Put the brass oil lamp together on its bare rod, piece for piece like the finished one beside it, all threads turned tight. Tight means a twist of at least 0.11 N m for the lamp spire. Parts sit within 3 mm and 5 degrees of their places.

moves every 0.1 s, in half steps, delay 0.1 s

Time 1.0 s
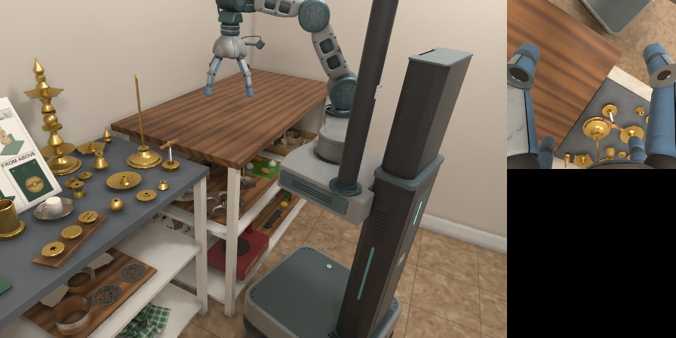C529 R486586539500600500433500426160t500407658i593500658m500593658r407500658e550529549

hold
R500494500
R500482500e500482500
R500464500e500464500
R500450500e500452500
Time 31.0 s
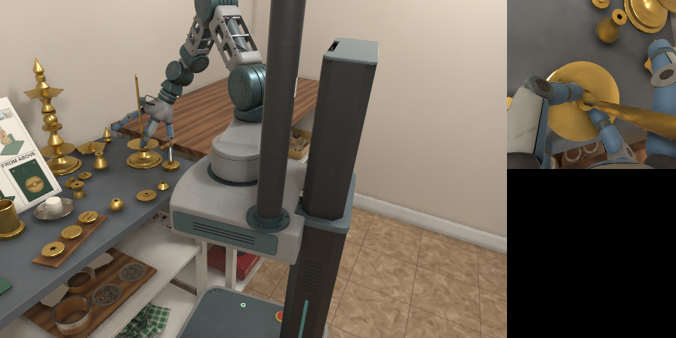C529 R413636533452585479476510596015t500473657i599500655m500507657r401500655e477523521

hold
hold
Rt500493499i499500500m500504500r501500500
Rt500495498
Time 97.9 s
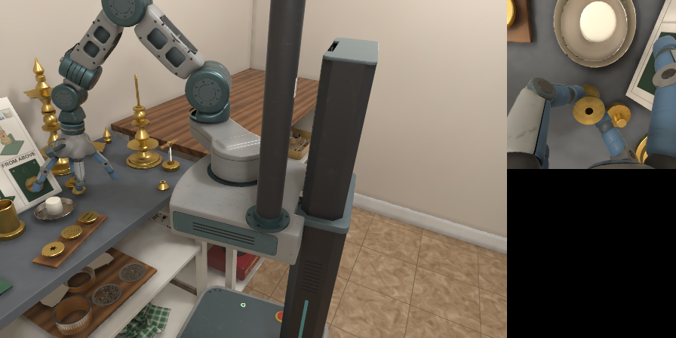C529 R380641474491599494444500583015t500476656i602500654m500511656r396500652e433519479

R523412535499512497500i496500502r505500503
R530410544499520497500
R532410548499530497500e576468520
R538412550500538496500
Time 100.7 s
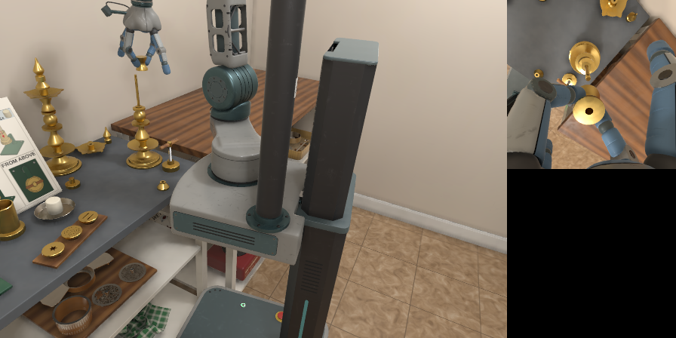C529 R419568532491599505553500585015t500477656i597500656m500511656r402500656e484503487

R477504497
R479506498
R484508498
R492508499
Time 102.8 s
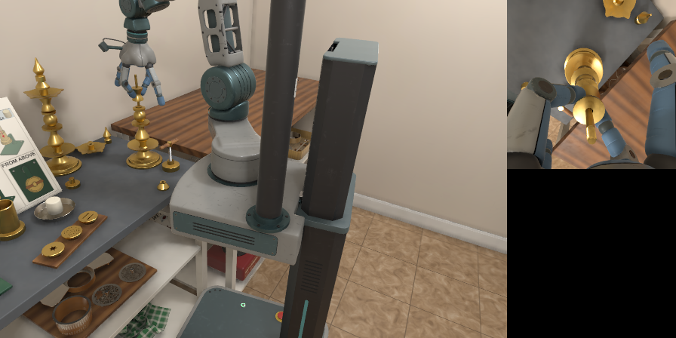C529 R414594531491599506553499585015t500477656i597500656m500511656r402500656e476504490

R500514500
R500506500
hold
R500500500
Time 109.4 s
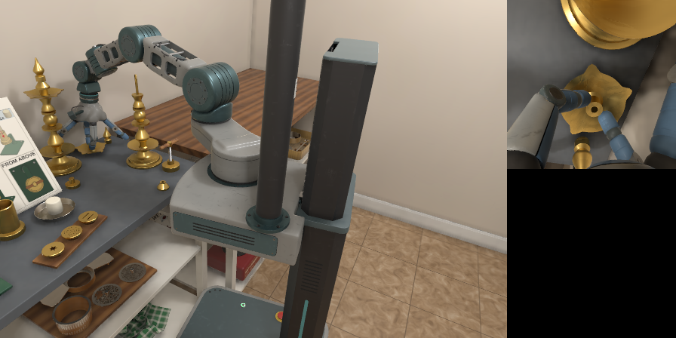C529 R362647543490599493444500583019t500487658i624500638m500525657r376500638e424552514

Rt500504498m500496498
Rt500510494i497500503m500485493r502500502
Rt500517491i494500505m500477488r506500505
Rt500518490i493500506m500474486r507500506
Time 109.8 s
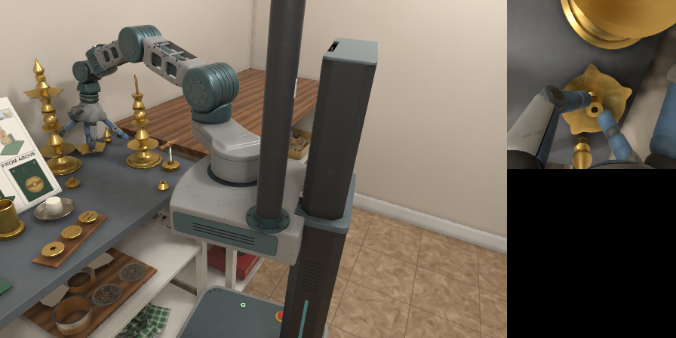C529 R362647543490599493444500583016t500488657i623500639m500523657r377500639e424552514

Ri493500505r507500506
Ri493500505m500474485r507500505
Ri493500505r507500505
R500496500i493500505r507500505
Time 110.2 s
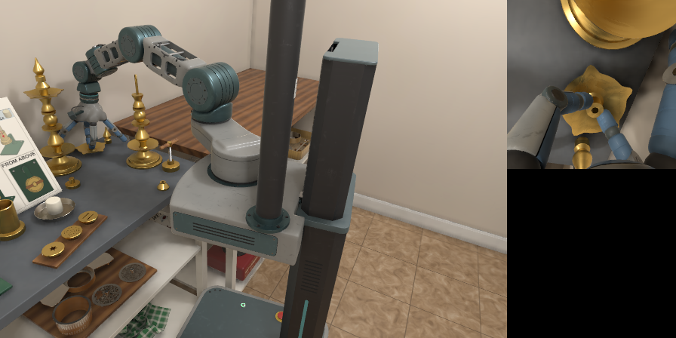C529 R362647543490599493444500583015t500489657i614500646m500523657r386500646e424552514

R500484500i493500505r507500505
R502466501t500516490i493500504r507500505
R510444502i493500504r505500503
R523428503i492500504r501500500
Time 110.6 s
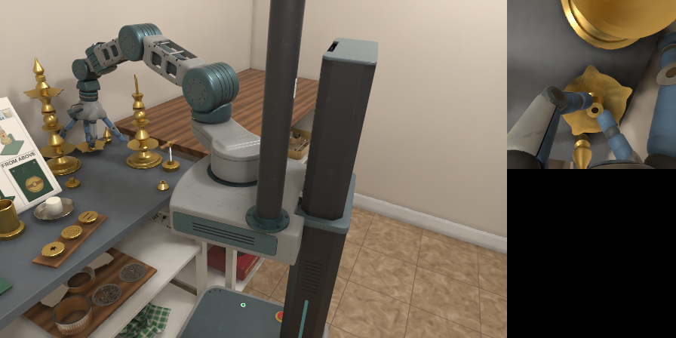C529 R362643543490599493444500583015t500489657i606500651m500523657r394500652e426547514

R543416507
R561414510498502499500i495500503r501500500
R576418516496514498500t500515491i496500502r505500502
R583424519497526497500
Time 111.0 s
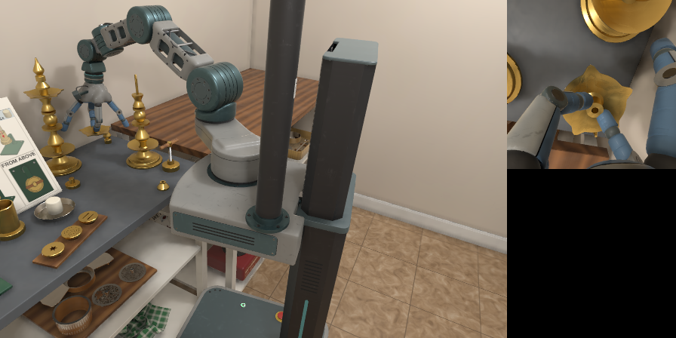C529 R372626545490599493446500584014t500489657i599500655m500523657r395500652e437533513

R588426523497542497500r506500503
R590428523496554494500
R590430523498562495500
R589432521500564496500e574452482
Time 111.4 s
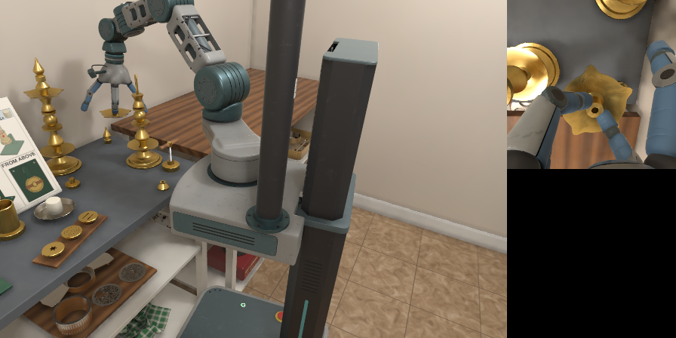C529 R391611550490599495476503597014t500489657i597500656m500523657r402500655e453520511

R588430518502564496500
R590428517503564497500
R584424510503564499500
R583422503504562502500
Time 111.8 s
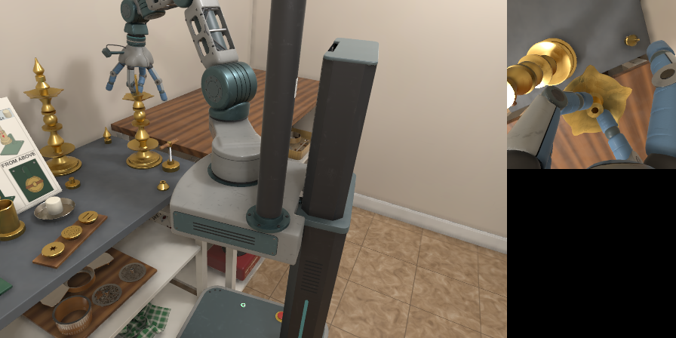C529 R410596554490600501523501597014t500489657i597500656m500523657r402500656e468510505

R579418491504558502500
R573418475502550501500
R560420453500536500500
R548426435500522500500
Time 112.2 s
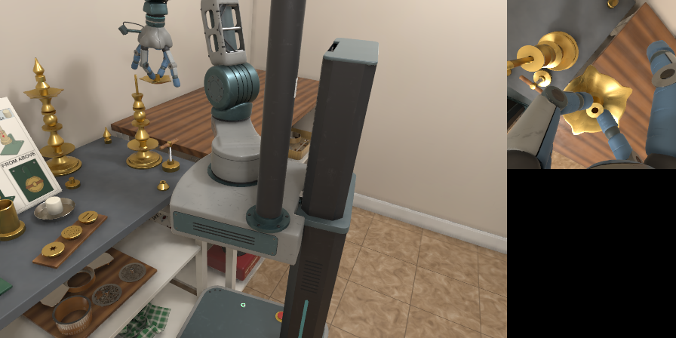C529 R426579551490599507559500581014t500489657i597500656m500523657r402500656e483504492

R529438417e554492440
R511454409e546496450
R495472427
R485486451
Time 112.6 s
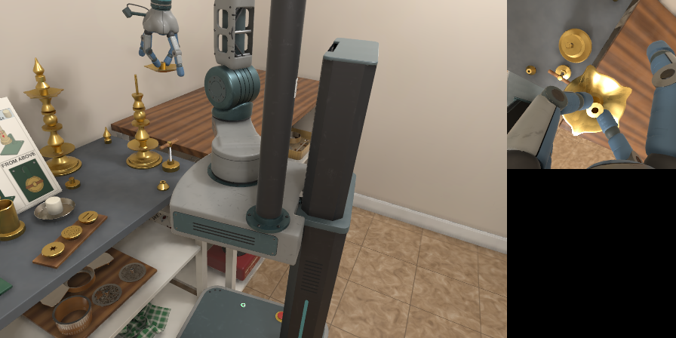C529 R431567534490599509565500576014t500489657i597500656m500523657r402500656e493503481

R483496472498500499500
R486498486
R491498494
hold
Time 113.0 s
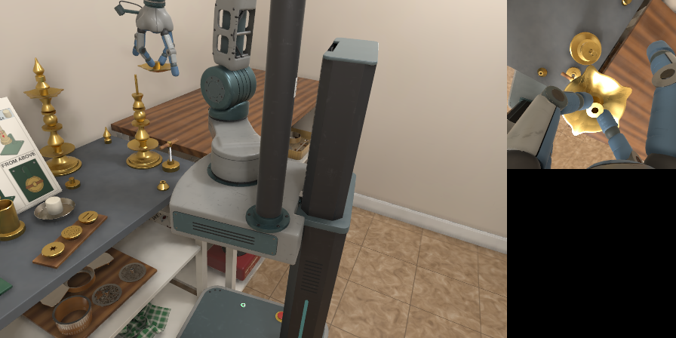C529 R429567529490599508565500576014t500489657i597500656m500523657r402500656e492503480

hold
Rm500473484
R497498501
R489500500
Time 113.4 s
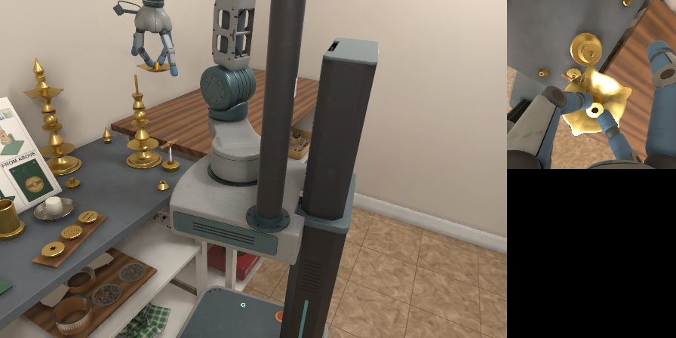C529 R428567529490599508565500576014t500489657i597500656m500523657r402500656e492503480

R478500500
R464500498
R455500499
R451504499
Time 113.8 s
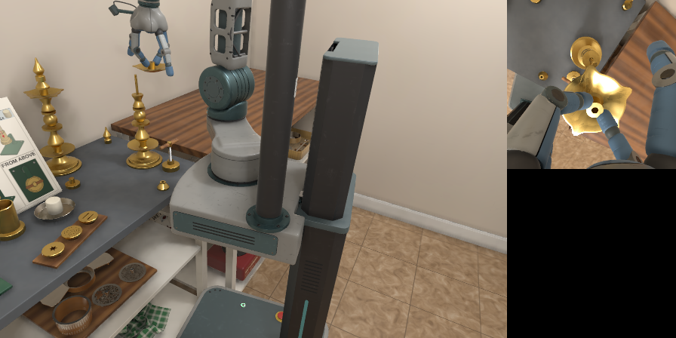C529 R423567529491599508565500576014t500489657i597500656m500523657r402500656e487503482

R451504499
R459504501
R472504500
R487506499
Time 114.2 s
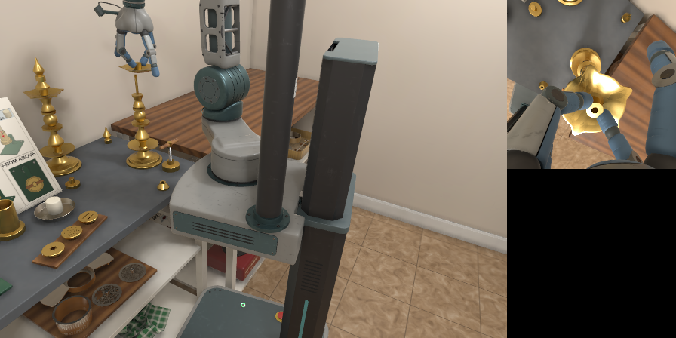C529 R413568529491599508565500576014t500489657i597500656m500523657r402500656e479503484

R496508498
R500512500
R500512500
hold
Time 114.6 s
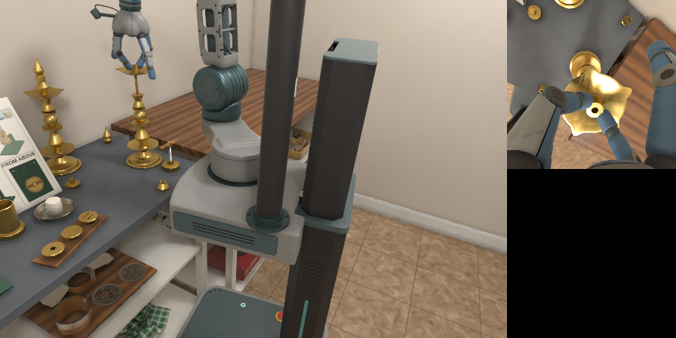C529 R412570529490599508565500576014t500489657i597500656m500523657r402500656e479503484

hold
R502498501
hold
hold
